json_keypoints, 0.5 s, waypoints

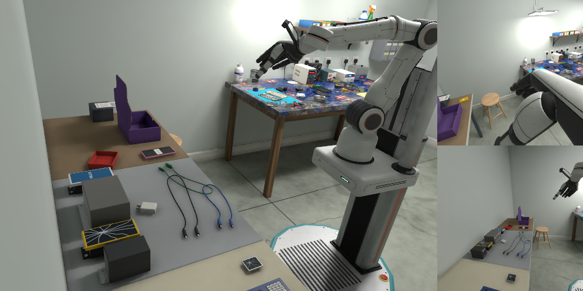R 405 -284 429, 52 -42 -74, -50 -85 14, 136, tips 21 -15 175, 30 148 177, 6 149 178, -18 150 173, -40 147 146. Base. Camera 1121 927 727, -38 -82 -44, -92 38 8
{"arm": {"points": [342.4, -233.0, 517.4, 444.1, -217.2, 417.9, 365.7, -350.7, 439.2], "thumb": [21.2, -15.5, 175.3], "index": [29.9, 148.5, 177.0], "middle": [5.6, 149.2, 177.9], "ring": [-17.8, 149.7, 172.7], "little": [-39.9, 147.0, 145.9]}, "base": [0.0, 0.0, 0.000]}

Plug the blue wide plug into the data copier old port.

{"arm": {"points": [345.5, -234.1, 516.1, 446.8, -218.3, 416.2, 368.4, -351.7, 437.7]}, "base": [115.1, -34.0, -0.001]}
